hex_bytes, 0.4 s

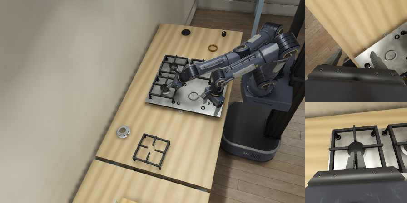R -41 1257 1063, -64 73 22, 32 0 95, 8. L 184 1159 798, -15 98 -9, -49 0 87, 87. Base. Camera 2180, -9 80 60, 99 12 0

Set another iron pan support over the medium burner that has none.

7E18058287EF7E8805C427FD7FE7FC80080080034C800800800
